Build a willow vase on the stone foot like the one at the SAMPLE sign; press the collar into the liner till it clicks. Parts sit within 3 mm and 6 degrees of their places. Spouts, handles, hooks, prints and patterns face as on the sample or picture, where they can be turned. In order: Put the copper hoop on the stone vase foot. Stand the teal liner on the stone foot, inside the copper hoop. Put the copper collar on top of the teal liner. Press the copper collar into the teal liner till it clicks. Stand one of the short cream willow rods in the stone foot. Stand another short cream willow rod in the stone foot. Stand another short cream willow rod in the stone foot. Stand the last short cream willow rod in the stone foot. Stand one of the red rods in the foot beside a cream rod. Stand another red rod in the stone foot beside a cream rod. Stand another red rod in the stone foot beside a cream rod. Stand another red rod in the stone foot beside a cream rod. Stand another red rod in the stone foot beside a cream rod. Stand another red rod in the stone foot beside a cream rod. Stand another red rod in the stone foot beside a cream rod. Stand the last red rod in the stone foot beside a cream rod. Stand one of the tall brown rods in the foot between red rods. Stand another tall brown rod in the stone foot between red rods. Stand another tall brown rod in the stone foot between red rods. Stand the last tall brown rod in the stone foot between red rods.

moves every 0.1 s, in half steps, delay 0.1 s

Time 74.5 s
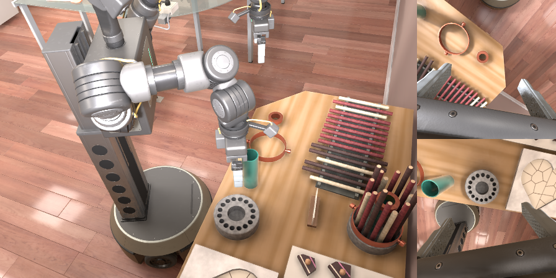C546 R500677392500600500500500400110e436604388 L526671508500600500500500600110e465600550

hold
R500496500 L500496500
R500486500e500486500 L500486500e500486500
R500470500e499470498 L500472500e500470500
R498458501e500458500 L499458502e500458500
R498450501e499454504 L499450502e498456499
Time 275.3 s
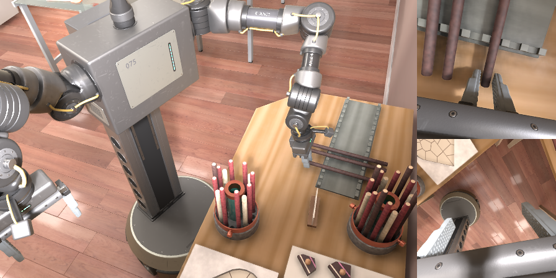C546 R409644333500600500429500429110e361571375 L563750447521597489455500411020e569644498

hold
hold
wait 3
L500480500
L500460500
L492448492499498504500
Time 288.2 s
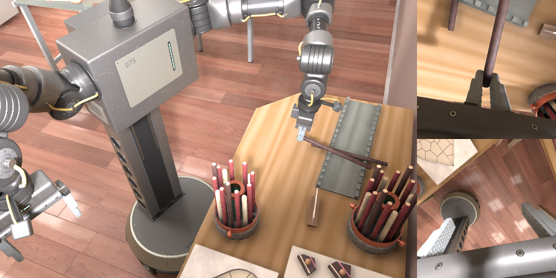C546 R409644333500600500429500429110e361571374 L553718450486599497466492406012e571631510

L446436467507490535500e488462470
L446438467507490535500
L444440467505490536500
L445440465505490536500
L445440465507490535500
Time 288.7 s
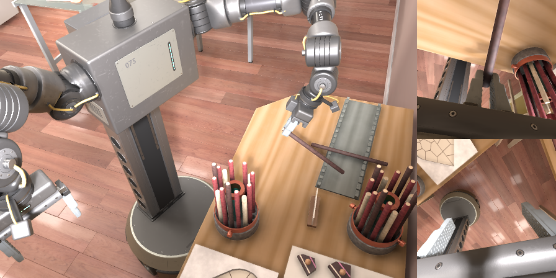C546 R409644333500600500429500429110e361571374 L538701441455589500478489403012e568624503

L445442465507490535500
L447444462505490536500
L447444462505490536500
L447444462505490536500
L447448464507490535500
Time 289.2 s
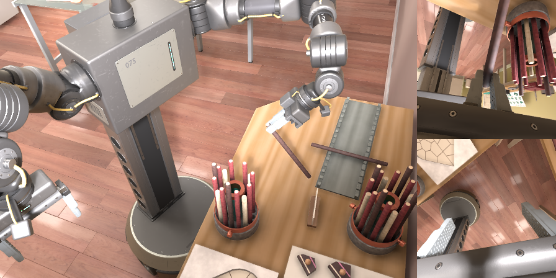C546 R409644333500600500429500429110e361571374 L523685431429570499491490401012e567626496

L447452464507490535500
L448456466505490536500
L450462468505490536500
L453468471505490536500
L456478472505490534500
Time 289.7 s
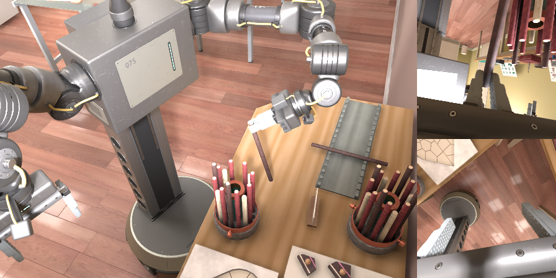C546 R409644333500600500429500429110e361571374 L509673422410544496502495400012e566636492

L462488473505492528500
L468496471504494522500
L474506465502496514500
L480512464
L487512468
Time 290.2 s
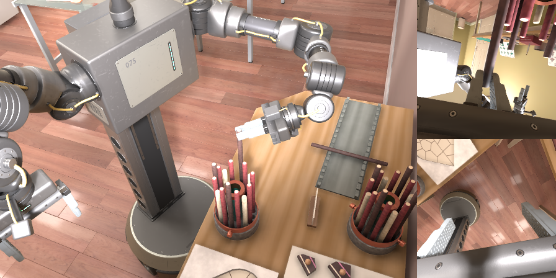C546 R409644333500600500429500429110e361571374 L500672414403525492508500400012e564651488

L492510477
hold
L499502498
hold
hold
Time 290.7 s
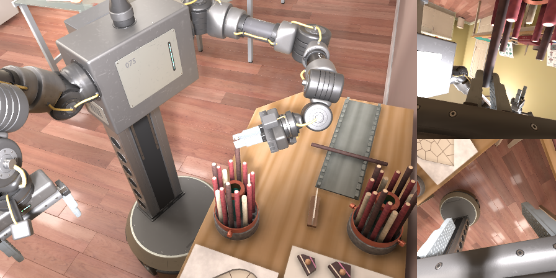C546 R409644333500600500429500429110e361571374 L499674410404525492509500400012e562652484

L500512500
L500524500
L500528500501498502500
L500524500
L501520502
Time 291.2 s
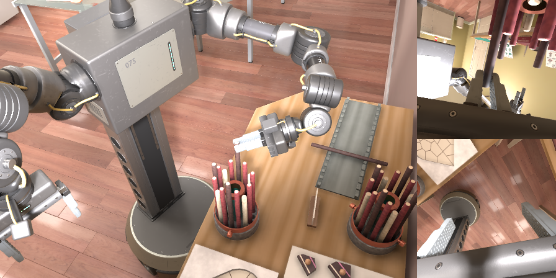C546 R409644333500600500429500429110e361571374 L499678410403524491509500400012e562654484

L498516501
L498516501
L500516500
L501520502
L500524500
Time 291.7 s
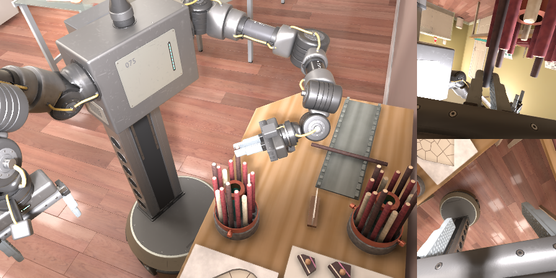C546 R409644333500600500429500429110e361571374 L499683410403525491509500400012e562656483

L500524500
L500520500
L500514500
L500508500
hold
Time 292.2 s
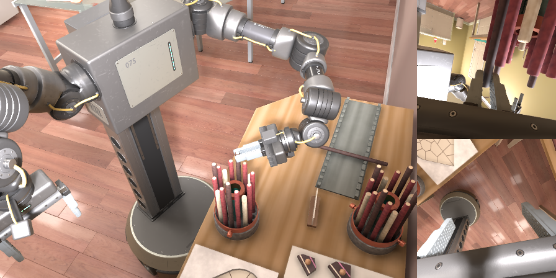C546 R409644333500600500429500429110e361571374 L499688410403524491509500400012e561658483

L501502502
hold
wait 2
L500502500502500499510
L500502500502500499508
hold
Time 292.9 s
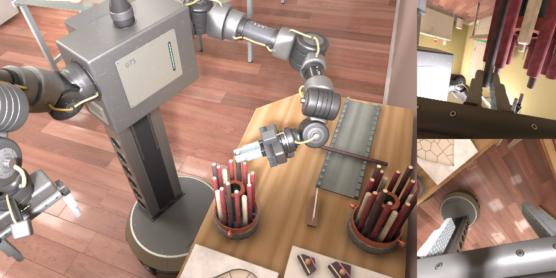C546 R409644333500600500429500429110e361571374 L499688410403524491509500400012e561658483

hold
L504490501
L515474500
L519468503
L520474505499502498500
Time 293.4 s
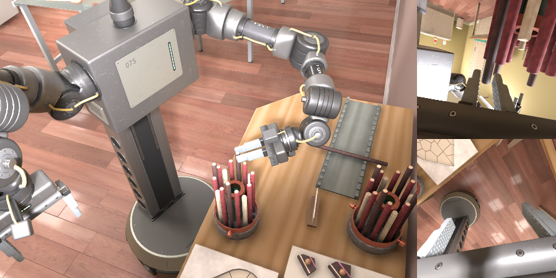C546 R409644333500600500429500429110e361571374 L500686410403525491509501400020e561657483

L523484508498502494500
L533496514496504486500
L544512526496506478500
L555526537495508472500
L559536542493510467500e506430515
